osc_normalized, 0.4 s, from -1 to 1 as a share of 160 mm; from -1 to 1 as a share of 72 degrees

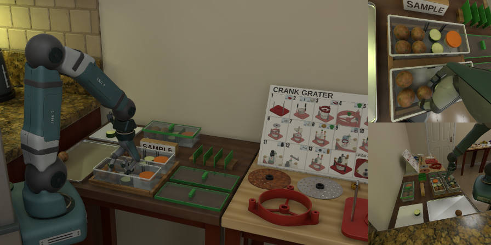R 313 144 40, -60 8 -80, 79 -10 -60, 22, tips 15 21 124, 15 72 125, 7 44 64. Base. Camera -136 -1217 797, 43 82 -38, 89 -46 -1

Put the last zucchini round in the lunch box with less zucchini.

[0.009, 0.000, 0.037, 0.000, 0.000, 0.000, 0.50, 0.000, 0.000, 0.000, 0.001, 0.006, 0.001, 0.000, 0.000, 0.038, 0.000, 0.000, 0.000]
